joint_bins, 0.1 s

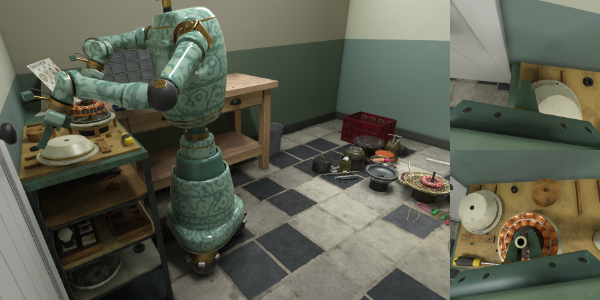R joints 92 31 -90 127 81 -101 -69, 467 -57 983, 54 16 -83, 29 -96 1, 14. L joints 61 43 -54 97 67 -87 -113, 621 254 920, 57 -3 -82, -5 -100 0, 0. Torso joints 310. Base. Camera 502 1223 1237, -43 -80 -42, -87 49 -5

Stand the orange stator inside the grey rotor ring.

127 128 127 128 126 128 128 1 128 128 128 128 128 128 128 0 128 128 128 128
